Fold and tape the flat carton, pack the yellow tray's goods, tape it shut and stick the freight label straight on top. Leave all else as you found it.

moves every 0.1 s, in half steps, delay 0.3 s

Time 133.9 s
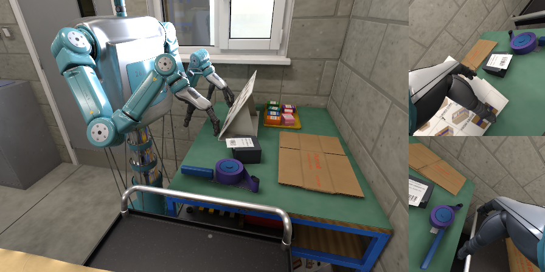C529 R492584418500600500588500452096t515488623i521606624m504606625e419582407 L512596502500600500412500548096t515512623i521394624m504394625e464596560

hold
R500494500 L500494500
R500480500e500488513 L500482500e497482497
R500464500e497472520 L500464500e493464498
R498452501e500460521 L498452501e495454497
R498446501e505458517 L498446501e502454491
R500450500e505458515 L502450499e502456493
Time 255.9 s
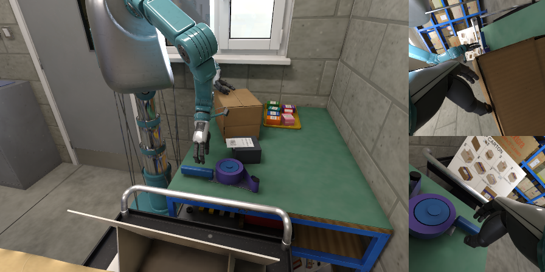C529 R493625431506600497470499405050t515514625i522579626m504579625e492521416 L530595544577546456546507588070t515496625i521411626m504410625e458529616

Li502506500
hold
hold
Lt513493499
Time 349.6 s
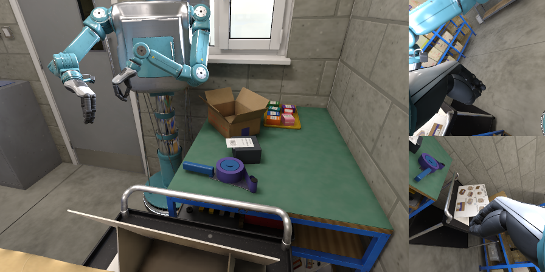C529 R397578425499594465576478438000t515541624i522551625m505550625e336551512 L405585495500600500583500556000t514453618i526450626m504453624e487569526

hold
hold
L516500499t496506501i501498501m500497501e520500492
L534502500502498501500t495515503i502490503m499488503e544500487
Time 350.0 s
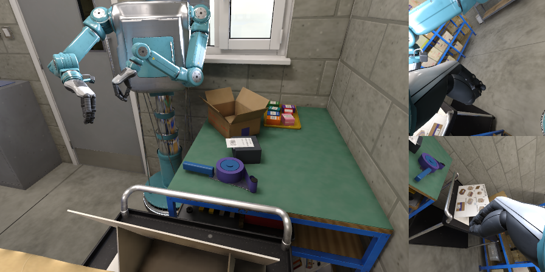C529 R397578425499594465576478438000t515541624i522551625m505550625e336551512 L405585495500600500583500556000t514453618i525451625m504453624e480574535

L563506498505498503500t495528503i502475504m498473504e575500487
L587508498507496505500t495535502i501470503m499464503e600498490
L602510498507496505500t500527501i498473500m501477499e618490492
L606510499507496505500i498484499m502487498e615490507
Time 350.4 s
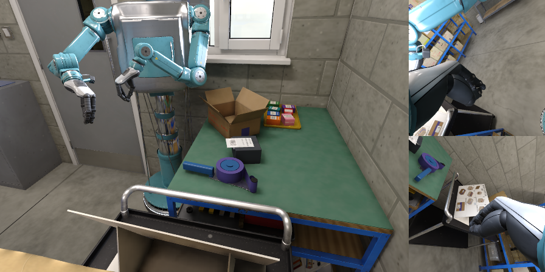C529 R397578425500594465576478438000t515541624i522551625m505550625e336551512 L409585495499600501582500557000t512460619i526446627m503446626e484574534

L607508497509496504500t502505501i498489498m501496498
L609510498509496504500t502500501i498490498
L607510497509496504500t502499501i498491497
L607510497508496503500t502500501
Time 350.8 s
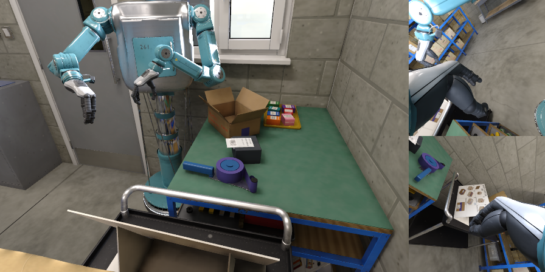C529 R397578425499594466576478438000t515541624i522551625m505550625e336551512 L431587495496600505581500559057t511491621i524421629m504417626e507572533

L607510497507496505500
L609510498507496505500t501500501i500502498
L609510498508496503500t501500501
L608508495507494500500i499503499
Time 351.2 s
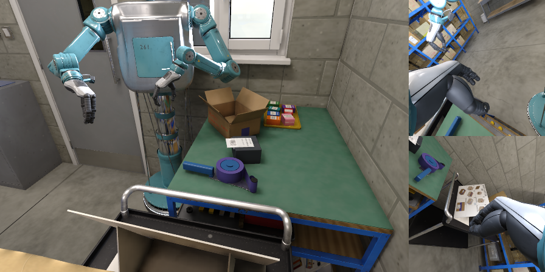C529 R397578425500594465576478438000t515541624i522551625m505550625e336551512 L453589495492599511579499562061t513491623i522413627m504416625e527569542

L607506494506494499500
L607506494504494498500t501499501
L607504494503492495500e541460543
L607502494503492495500e533464540
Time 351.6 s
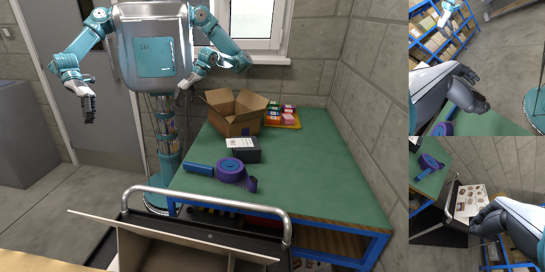C529 R397578425500594465576478438000t515541624i522551625m505550625e336551512 L476590494490598515577498564060t514491624i522416626m504416625e545561553

L607502494503492492500e533460533
L606502492502490490500
L606500492502488490500
L607498494501490491500
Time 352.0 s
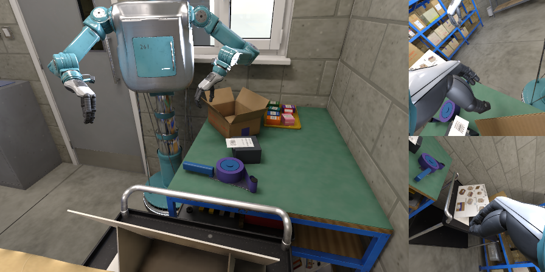C529 R397578425500594465576478438000t515541624i522551625m505550625e336550512 L499591493491598517573495568059t515490625i521416625m504416625e554551562

L604498498501488491500
L606498499500486490500
L605496503501484488500
L605496508501484488500
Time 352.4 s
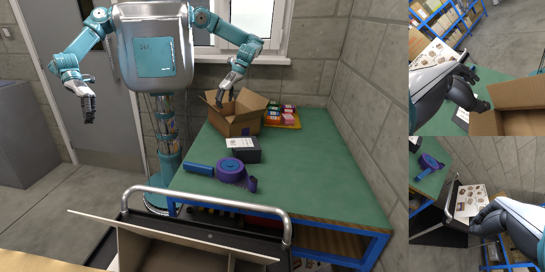C529 R397578425500594465576478438000t515541624i522551625m505550625e336551512 L522591492496598517567490573059t515490625i521416625m504416625e561542567

L603494514500480490500e506478529
L602494518500476490500
L603494524498474489500
L603494528498474489500
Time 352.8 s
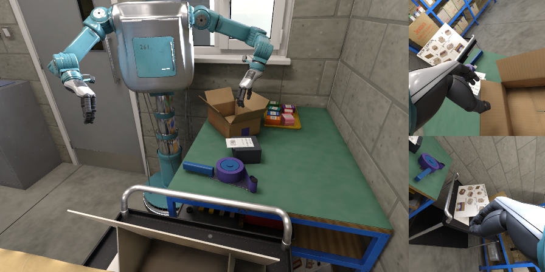C529 R397578425500594465576478438000t515541624i522551625m505550625e336551512 L544590493501599517557485581059t515490625i521416625m504416625e565533572

L602498533498472489500
L598502537498474489500
L591512547496476488500
L581526555492480487500
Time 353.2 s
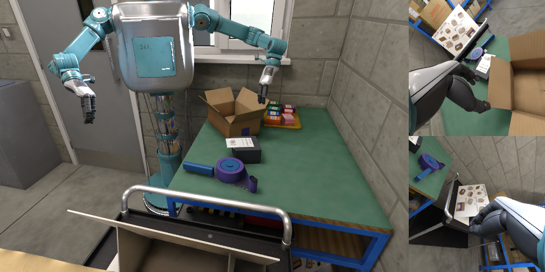C529 R397578425500594465576478438000t515541624i522551625m505550625e336551512 L566588498505599516540483590059t515490625i521416625m504416625e564533580

L564544565492488487500
L547556572489494488500
L532566576488500489500
L519574577488504489500
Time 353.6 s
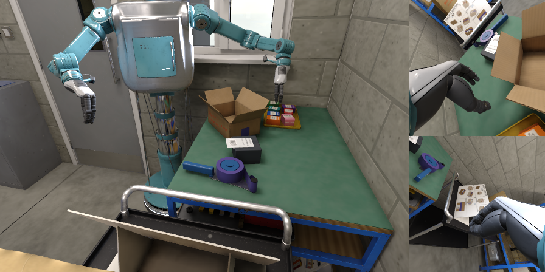C529 R397578425500594465576478438000t515541624i522551625m505550625e336551512 L585592508510599513523485596059t515490625i521416625m504416625e560538588

L512576577488506489500
L509576577487508491500
L509574575489508492500
L506570568489508492500
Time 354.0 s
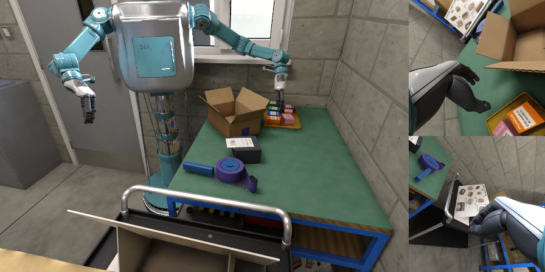C529 R397578425500594465576478438000t515541624i522551625m505550625e336551512 L591606524518598504523492597059t515490625i521416625m504416625e551547600

L503554551492506494500
L503534534496504495500
L501516516498502496500
L501506506
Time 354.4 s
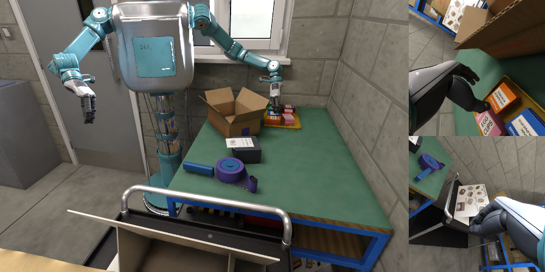C529 R397578425499594465576478438000t515541624i522551625m505550625e336551512 L593621538523597494528499596059t515490625i521416625m504416625e540554607

hold
hold
hold
hold
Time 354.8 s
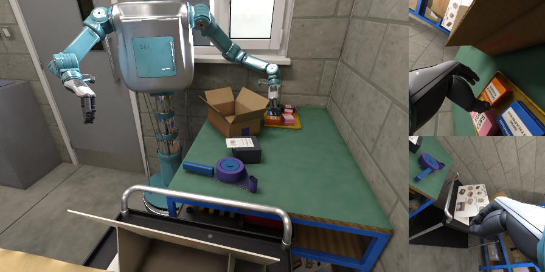C529 R397578425499594465576478438000t515541624i522551625m505550625e336551512 L593625542525597492529500596059t515490625i521416625m504416625e537556607

L498500499
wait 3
L499510502
L498524503
L498538503
L499544504
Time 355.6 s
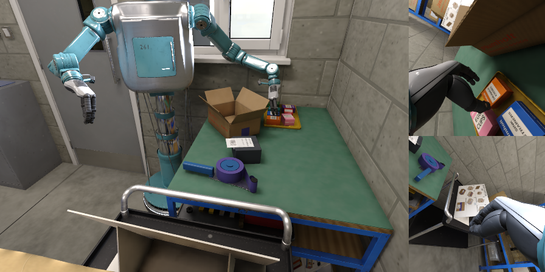C529 R397578425499594465576478438000t515541624i522551625m505550625e336551512 L593624541525597492529500596059t515490625i521416625m504416625e537556607

L498544503
L499538502
L500528500
L500518500
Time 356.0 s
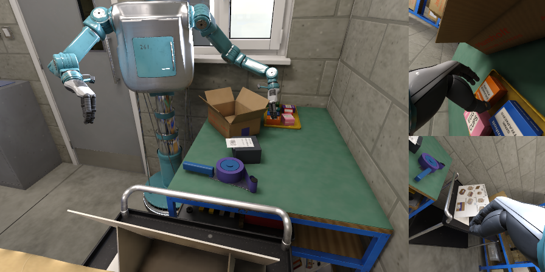C529 R397578425499594465576478438000t515541624i522551625m505550625e336551512 L593631542525597492529500596059t515490625i521416625m504416625e536559605

hold
L500504500
hold
L500500500
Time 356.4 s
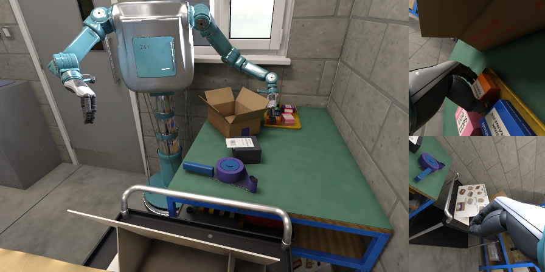C529 R397578425499594465576478438000t515541624i522551625m505550625e336551512 L593638542525597492529500596059t515490625i521416625m504416625e536562601

Lt500499500i500503500m500503500
Lt500496500i500505500m500505500
Li500505500m500505500
Lt500496500i500505500m500505500
Lt500496500i500505500m500505500
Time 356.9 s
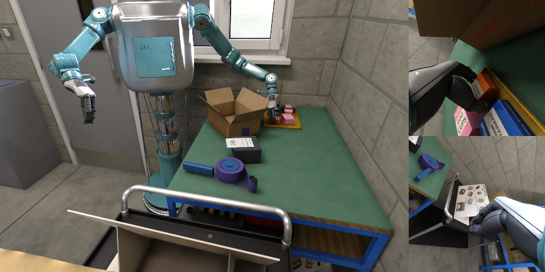C529 R397578425499594465576478438000t515541624i522551625m505550625e336551512 L593638542525597492529500596058t515490625i521417625m504417625e536562601

Lt500496500i500505500m500505500
Lt500500499i500501500m500501500
Lt501493499i500503499m500501499
Lt501487498i500507499m500503499
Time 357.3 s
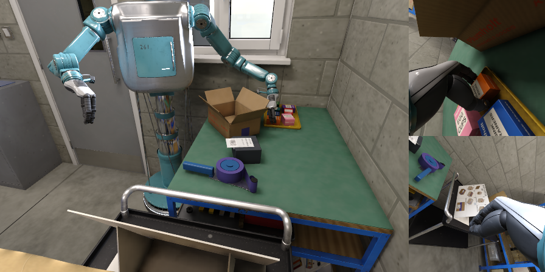C529 R397578425499594465576478438000t515541624i522551625m505550625e336551512 L593638542525597492529500596048t515486625i521423625m504423626e536562601

Lt501484498i500509499m500505499
hold
Lt501484497i499511498m500507498
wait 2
L500498500m501506499
L500486500
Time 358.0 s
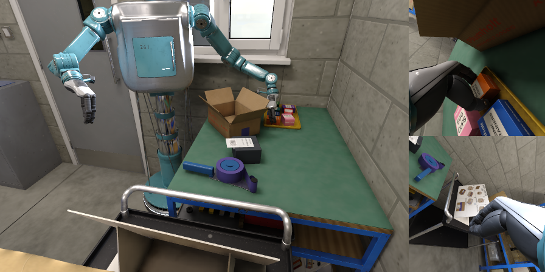C529 R397578425499594465576478438000t515541624i522551625m505550625e336551512 L593638542525597492529500596045t515484624i521424625m504424625e536562601

L500472500
L500454500
L500440500e509470533
L500446500
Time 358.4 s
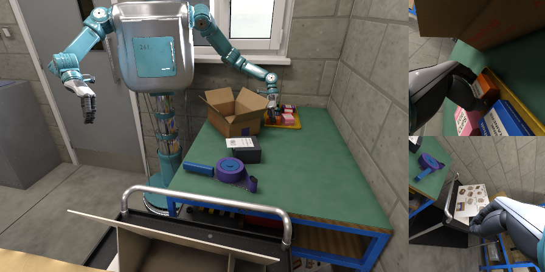C529 R397578425499594465576478438000t515541624i522551625m505550625e336551512 L593637542525597492529500596045t515484624i521425625m504424625e536561602

L500462500
L500482500
hold
L500498500
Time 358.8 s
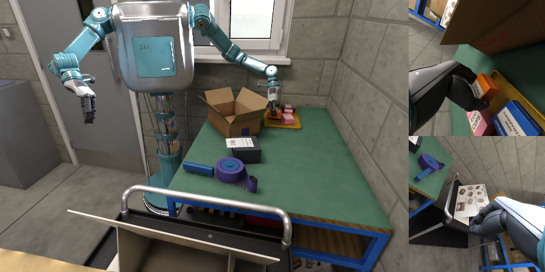C529 R397578425499594465576478438000t515541624i522551625m505550625e336550512 L593627542525597493529500596045t515484624i521425625m504424625e537556608

hold
hold
Lt500484498e490518490
Le474538477
L500500500e469548468
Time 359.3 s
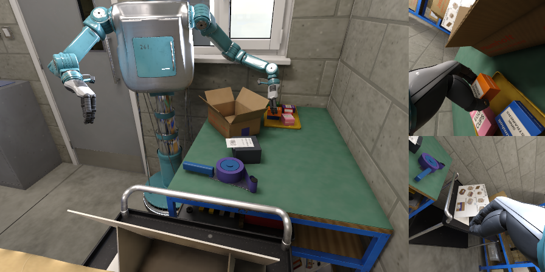C529 R397578425499594465576478438000t515541624i522551625m505550625e336551512 L593624542525597492529500596045t515484624i521425625m504424625e537555609

Le469546464
Le473540462
L500500500
hold
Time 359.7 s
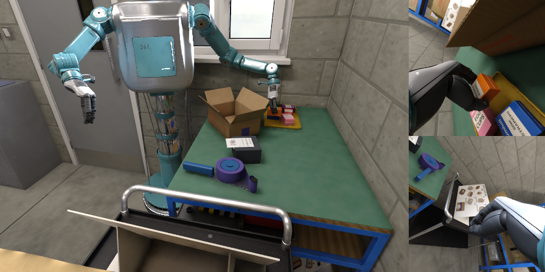C529 R397578425499594465576478438000t515541624i522551625m505550625e336550512 L593624542525597492529500596045t515485624i521425625m504424625e533562605

hold
hold
L498496499
L499484494502498501500
L497466490503494502500e500500503
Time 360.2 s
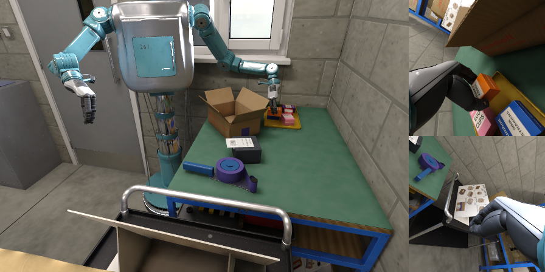C529 R397578425499594465576478438000t515541624i522551625m505550625e336550512 L593624542525597492529500596045t515485624i521425625m504424625e529567600

L494436481506488502500
L488412472509482504500
L484398467509478504500
L477396469509474504500
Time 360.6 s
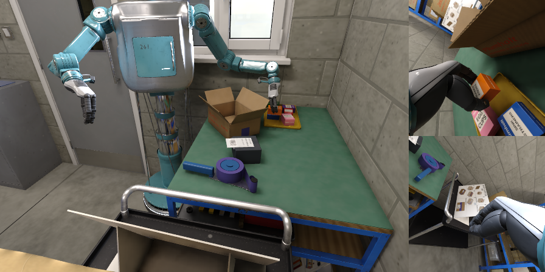C529 R397578425499594465576478438000t515541624i522551625m505550625e336550512 L592621541524597494528499596045t515485624i521425625m504424625e529566600

L466400469509470501500e511494498
L454408468507468500500e506502492
L440424467504466498500
L427448465502464497500
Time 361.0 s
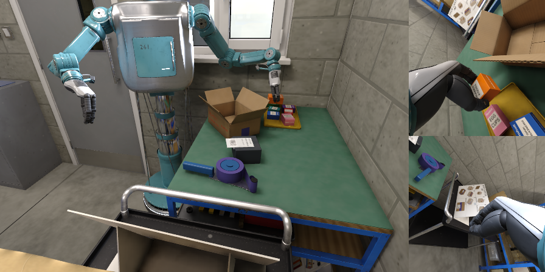C529 R397578425499594465576478438000t515541624i522551625m505550625e336550512 L589601536522597504512493599045t515484624i521425625m504424625e532564603

L417486466499466494500
L414520469495472494500
L420550475492476494500
L429572482491480496500
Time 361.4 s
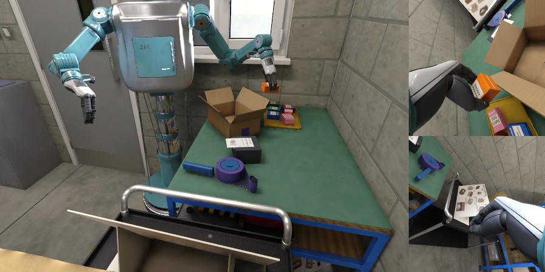C529 R397578425499594465576478438000t515541624i522551625m505550625e336551512 L577585529522597514488489599045t515484624i521425625m504424625e531565601

L439586489491484496500e420512530
L447586495491486499500e449490545
L463568501493490500500e477484540
L476546503494494501500e492486529
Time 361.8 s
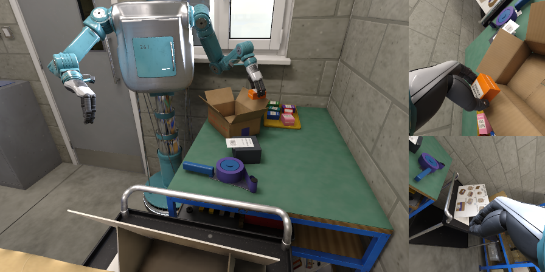C529 R397578425499594465576478438000t515541624i522551625m505550625e336551512 L560594524524596513469494595045t515484624i521425625m504424625e516573601

L489524502e498492516
Le501496506
L500500500
hold
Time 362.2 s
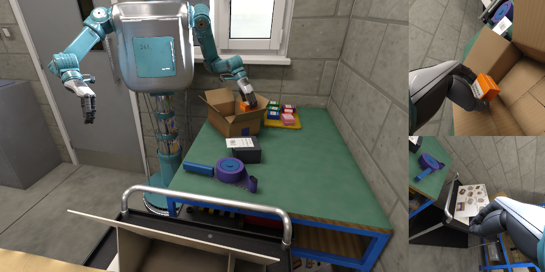C529 R397578425499594466576478438000t515541624i522551625m505550625e336551512 L552609523524597510461500592045t515485624i521425625m504424625e509571608

L500502500
L498514499e510494507
L493530500e515488510
L494552501e503494507
L494572501500502500500e500498503
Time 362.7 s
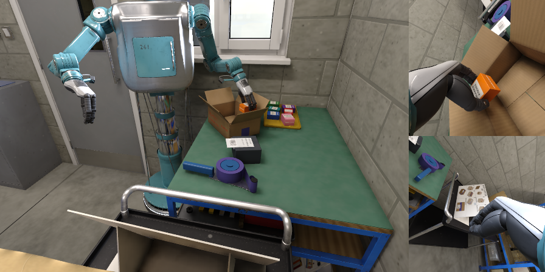C529 R397578425499594465576478438000t515541624i522551625m505550625e336551512 L551610523523597510461500592045t515484624i521425625m504424625e509570609

L496580499e506500499
L500578500e502504494
L500562500e492508490
L500544500e490508490
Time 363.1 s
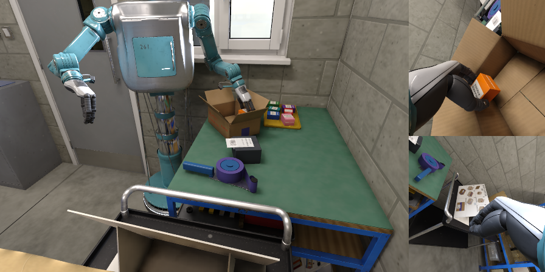C529 R397578425499594465576478438000t515541624i522551625m505550625e336550512 L550620523523597510462500592045t515484624i521425625m504424625e510569610

L498528499e493506493
L500518500e496504495
L500508500e498502499
L500502500
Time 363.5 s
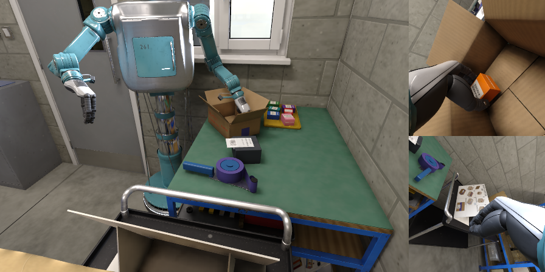C529 R397578425499594465576478438000t515541624i522551625m505550625e336550512 L550634523523597510462500592045t515485624i521425625m504424625e510570608

hold
hold
Lt501492499i500505499m500503499
Lt500499500i500501500m500501500
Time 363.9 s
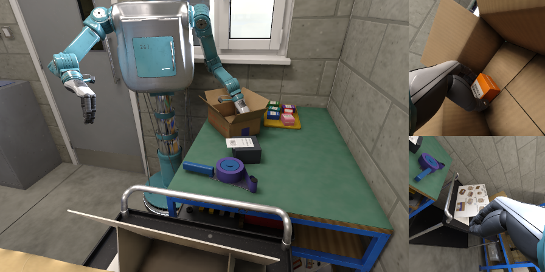C529 R397578425499594465576478438000t515541624i522551625m505550625e336551512 L550637523523597510462500592045t515485624i521425625m504424625e509571608

Lt500501500i500499500m500499500
Lt500501500i500498500m500498500
Lt500502500i500498500m500497500
Lt500502500i500497500m500497500
Lt500505500i500494500m500494500
Lt500503500
hold
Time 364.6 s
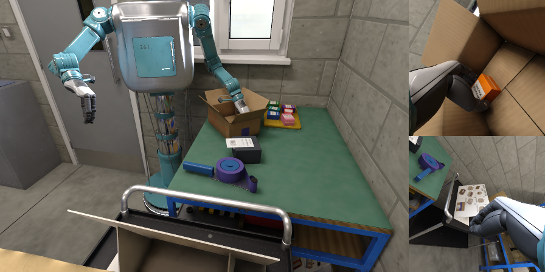C529 R397578425499594465576478438000t515541624i522551625m505550625e336550512 L550636523523597510462500592050t515487624i521422625m504422625e509571608

L500500500
Lm500498500
hold
L500494500
L500486500m500498500
L500468500t500499500
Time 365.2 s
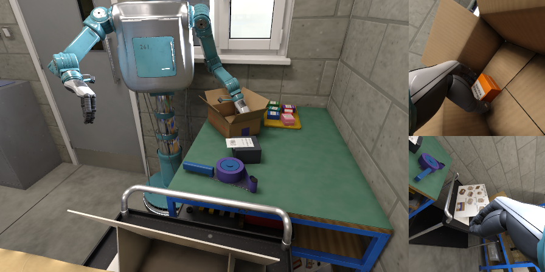C529 R397578425499594465576478438000t515541624i522551625m505550625e336550512 L550636523523597510462500592059t515491624i521417625m504417625e509571608

L501448498
L501434498
L500432500
L499442502m500501500
